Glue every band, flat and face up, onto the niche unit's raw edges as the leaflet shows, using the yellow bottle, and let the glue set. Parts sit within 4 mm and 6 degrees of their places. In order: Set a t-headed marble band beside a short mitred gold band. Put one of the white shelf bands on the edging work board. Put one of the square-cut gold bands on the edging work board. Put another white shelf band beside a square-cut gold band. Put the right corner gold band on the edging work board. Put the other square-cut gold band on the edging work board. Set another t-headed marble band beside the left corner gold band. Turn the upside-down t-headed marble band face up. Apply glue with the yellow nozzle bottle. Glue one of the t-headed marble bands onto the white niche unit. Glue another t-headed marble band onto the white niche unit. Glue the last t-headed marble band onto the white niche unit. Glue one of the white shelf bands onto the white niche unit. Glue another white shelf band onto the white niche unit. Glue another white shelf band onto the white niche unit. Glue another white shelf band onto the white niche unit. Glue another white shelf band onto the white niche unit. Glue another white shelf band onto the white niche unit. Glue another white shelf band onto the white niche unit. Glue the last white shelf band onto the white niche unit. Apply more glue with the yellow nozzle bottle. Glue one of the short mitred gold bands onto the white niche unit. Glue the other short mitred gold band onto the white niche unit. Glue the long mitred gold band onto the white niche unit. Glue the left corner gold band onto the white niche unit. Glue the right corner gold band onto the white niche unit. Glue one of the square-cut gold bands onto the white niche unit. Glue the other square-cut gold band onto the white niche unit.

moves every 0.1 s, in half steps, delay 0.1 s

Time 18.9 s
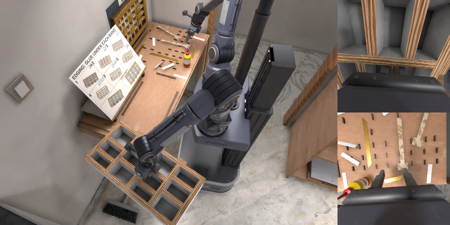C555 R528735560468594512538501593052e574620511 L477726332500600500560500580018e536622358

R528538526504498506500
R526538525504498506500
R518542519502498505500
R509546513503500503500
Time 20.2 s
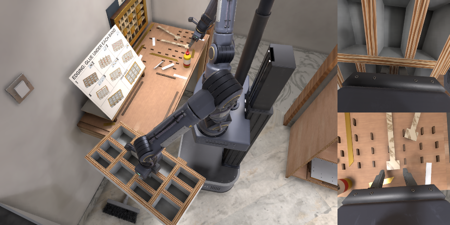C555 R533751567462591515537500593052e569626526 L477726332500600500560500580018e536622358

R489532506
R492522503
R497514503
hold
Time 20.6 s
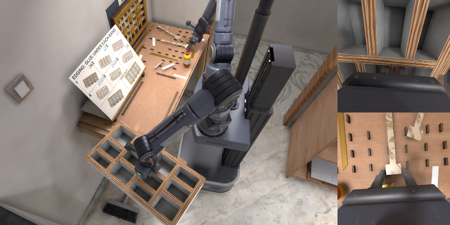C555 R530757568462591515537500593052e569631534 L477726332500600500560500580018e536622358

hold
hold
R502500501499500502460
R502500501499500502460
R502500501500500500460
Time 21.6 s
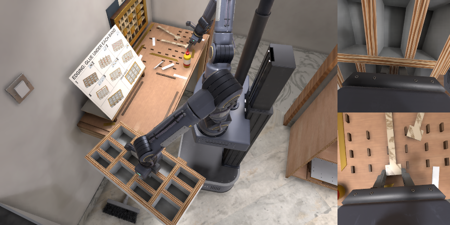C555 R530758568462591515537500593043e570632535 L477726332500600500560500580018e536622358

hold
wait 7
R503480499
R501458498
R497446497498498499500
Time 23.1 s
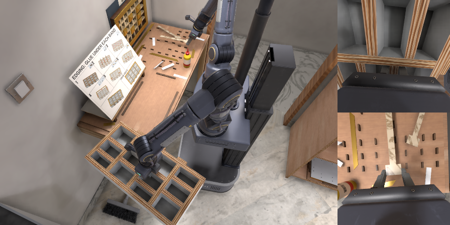C555 R529745566464592513535500594043e569624523 L477726332500600500560500580018e536622358

R497446492498496495500
R496446489499494493500
R493442486497494492500
R484430468496492489500
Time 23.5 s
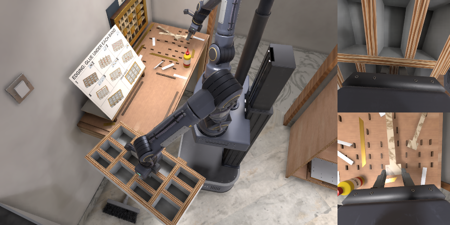C555 R528734565468594511532499595043e573621513 L477726332500600500560500580018e536622358

R473424448496490489500
R462434428497488488500
R455456414495488487500
R451478403494488484500
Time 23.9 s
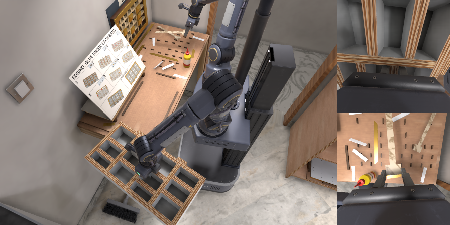C555 R523720554475596507525499597043e580618502 L477726332500600500560500580018e536622358

R450490401495490487500
R447494399496490489500
R449496400496490494500
R452498397497490497500
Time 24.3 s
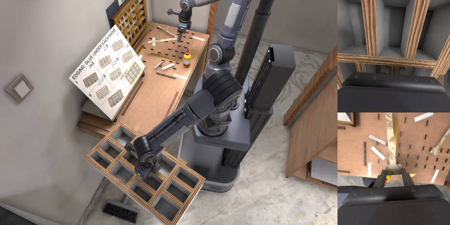C555 R511716534485599504517499599043e582619503 L477726332500600500560500580018e536622358

R453500395498490499500
R460502394497490501500
R466506395497490501500
R473512389497490501500
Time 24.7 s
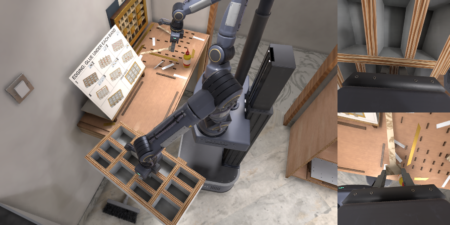C555 R500716509486599502509499600043e576620512 L477726332500600500560500580018e536622358

R479516387497488501500
R485518388497488501500
R486518390497488501500e408522539
R487518389497488501500e391526528
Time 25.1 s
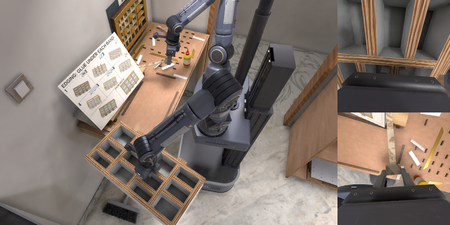C555 R496720485487599501502499600043e559624521 L477726332500600500560500580018e536622358

R487518389497490503500e385526507
R488518387497490503500
R489518389497490501500
R487522389497490501500
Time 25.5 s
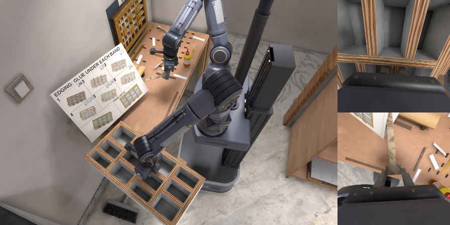C555 R493723465486599500495500600043e541628521 L477726332500600500560500580018e536622358

R484526394496490498500
R483530402491494485500e397548447
R483534411486498472500e400564459
R480538418484500467500e403576463
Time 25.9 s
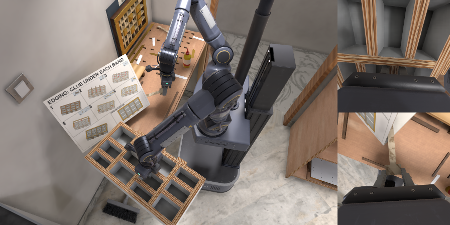C555 R488730439493600495490504599043e514638507 L477726332500600500560500580018e537622358

R479544420482498463500e406588464
R474546427482498463500e414594463
R466546430485500465500e423596456
R441538445490500478500e441584451
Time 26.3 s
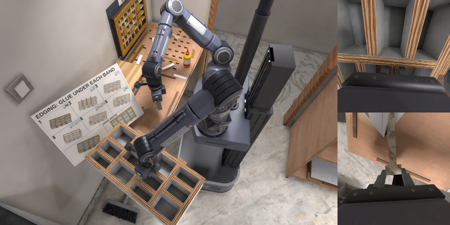C555 R482739423518597484492518598043e496656499 L477726332500600500560500580018e537622358

R424530464e460564453
R426520480499500502500e473546462
R443512494
R467504500500502504500
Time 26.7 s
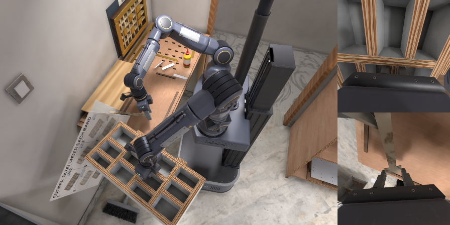C555 R469745415525595482493521598043e490666493 L477726332500600500560500580018e537622358

hold
R501496503499500502500
hold
hold
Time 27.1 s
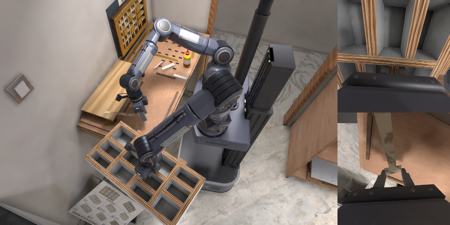C555 R465746415523595481493521598043e489667491 L477726332500600500560500580018e537622358

R504504502
R504510502
R502514501
R502512501
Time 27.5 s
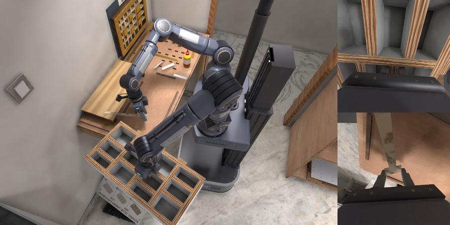C555 R465747415523595481493521598043e489668491 L477726332500600500560500580018e537622358

R512504497500500500500
R527496493501500498500
R539494487
R543496487
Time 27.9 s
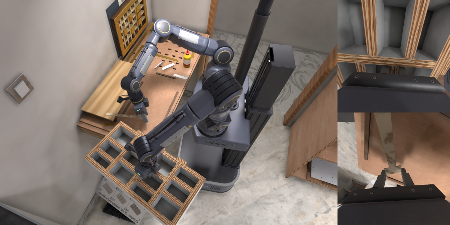C555 R467748414524595482493521598043e489668490 L477726332500600500560500580018e537622358

R548498491
R547498497
R548500506
R545500516499496497500e504494520
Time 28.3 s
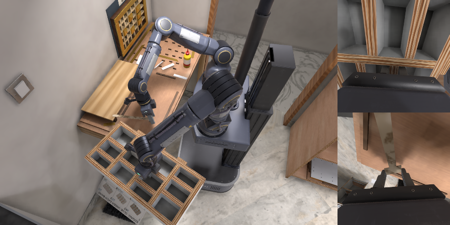C555 R477748412524595482493520598043e491663491 L477726332500600500560500580018e537622358

R540500538499486497500e504498535
R533500559500478500500e507496543
R526500569500474500500e509494548
R521500571500472500500e510498546
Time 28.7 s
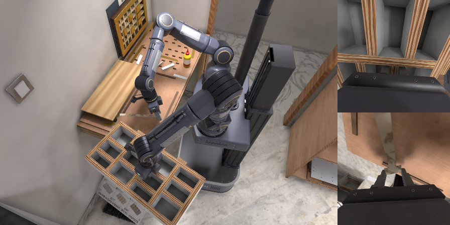C555 R484749419527595484485521597043e492662497 L477726332500600500560500580018e537622358

R522500567500476500500e512496543
R525500562500482500500e513494543
R522500558502486501500e514494542
R517500558502488501500
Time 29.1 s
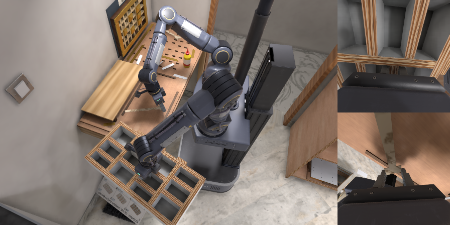C555 R489749432529595488469521593043e495661507 L477726332500600500560500580018e537622358

R517500558500490500500
R518500557500492500500
R521500551
R521500547500498500500
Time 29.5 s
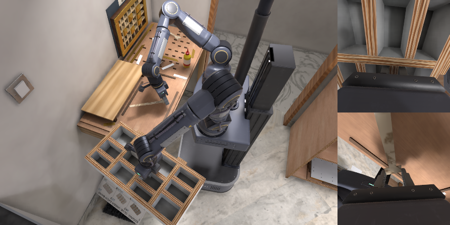C555 R492749444529595491462521590043e500659516 L477726332500600500560500580018e537622358

R522500543
R523500541
R525498542e525494533
R524498544
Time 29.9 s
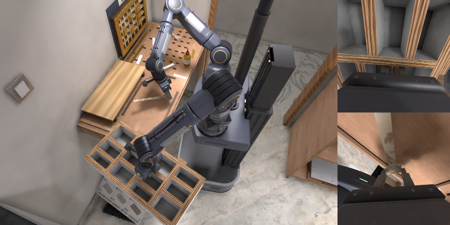C555 R497750454529595491461521590043e506656525 L477726332500600500560500580018e537622358

R524500544
R522500543
R518500552500494500500
R512500565500486500500
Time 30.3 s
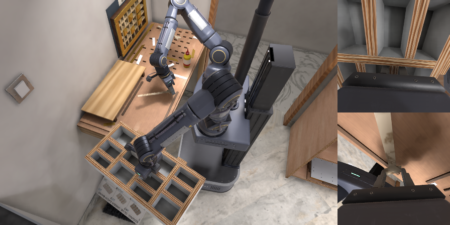C555 R501750463529595491461521590043e513654531 L477726332500600500560500580018e537622358

R513502563500488500500e533498535
R518502552e533496530
R523500541e530494522
R521498536e529492518
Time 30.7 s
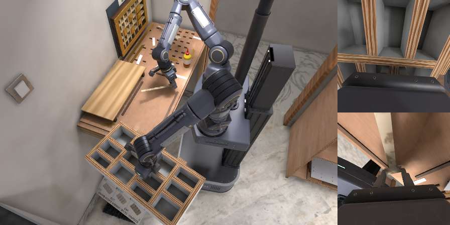C555 R504750475530595493455521587043e520653538 L477726332500600500560500580018e536622358

R513496524
R506490511
R503486503
R502484501
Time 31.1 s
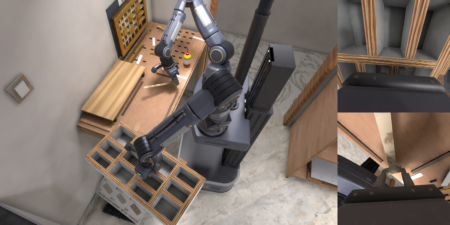C555 R506749479530595493455521587043e524651539 L477726332500600500560500580018e536622358

R502488501
hold
hold
R494498480504494502500
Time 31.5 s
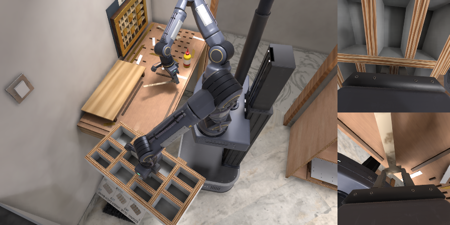C555 R506747479530595493455521587043e525650539 L477726332500600500560500580018e536622358

R481494454505490502500
R470492430509484504500
R465492416509482504500e419520426
R461490408511480505500e417524412
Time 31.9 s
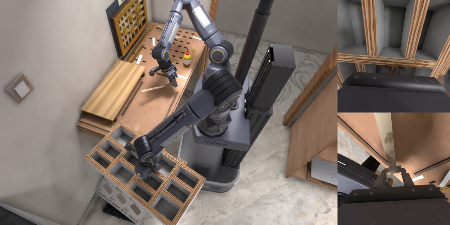C555 R502746470529596499449517584043e516651532 L477726332500600500560500580018e536622358

R459490407511480505500
R459490407511480505500
R460490405511480505500
R460490405511480505500e455526390
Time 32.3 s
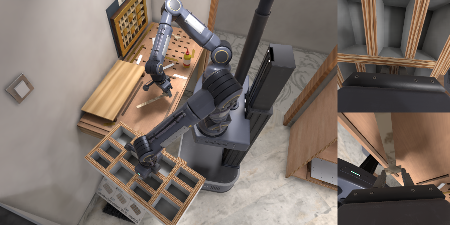C555 R492744448525596513435507576043e498656506 L477726332500600500560500580018e537622358

R460490405509480504500
R461492408507484503500
R462494410505490502500
R470496425
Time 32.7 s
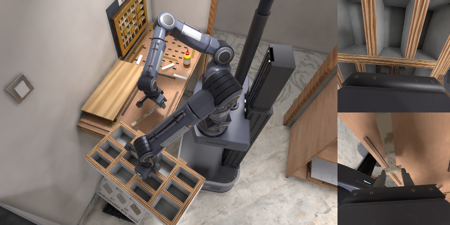C555 R483743427522595522426501567043e492662483 L477726332500600500560500580018e537622358

R478496442498498504500e494524445
R488490468490500508500
R498482490483500514500
R501478503481500518500
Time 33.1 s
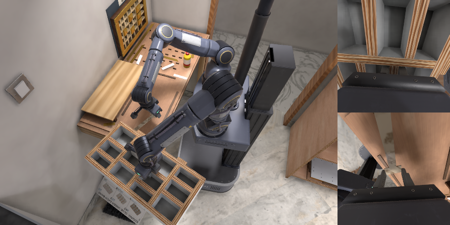C555 R479741417518596520425500567043e492663479 L477726332500600500560500580018e537622358

R504478502481500518500
R502478501479500517500
R502478501480500515500
R501478503479500517500
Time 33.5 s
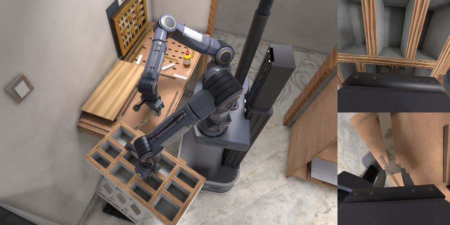C555 R478737417505600506425500566042e495656487 L477726332500600500560500580018e537622358

R502478501481500518500
R504478502481500518467
R504482502485500513500
hold
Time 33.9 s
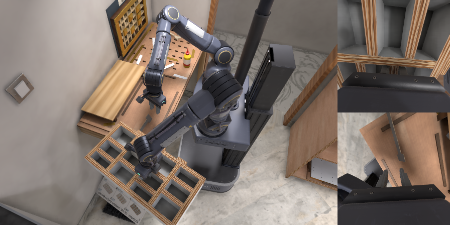C555 R479733417493599493425500566033e499651495 L477726332500600500560500580018e537622358

hold
hold
L504486502
R502494501500500500531
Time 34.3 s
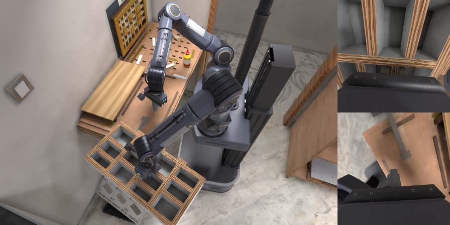C555 R478733416492599491425500566000e499651495 L477726332500600500560500580018e537622358

R495478496500498500500
R482464485500494500500
R462464472503488499500
R445476457503480497500
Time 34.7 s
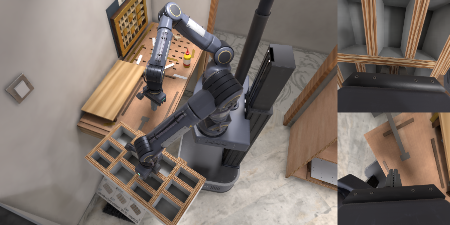C555 R475728414492599491423500564015e499651492 L478726332500600500560500580018e537622358

R434492448503476497500
R430508446505476498500
R437532454505476498500 L501486503
R449556462505476498500e474568436
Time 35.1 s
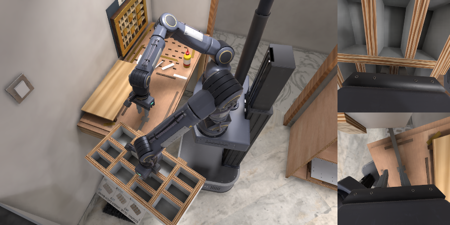C555 R461727403496600494414500551031e493661477 L477726332500600500560500580018e537622358

R469570477504478500500e479562455
R485574489504480500500e485552471
R495562498502488501500
R500546500
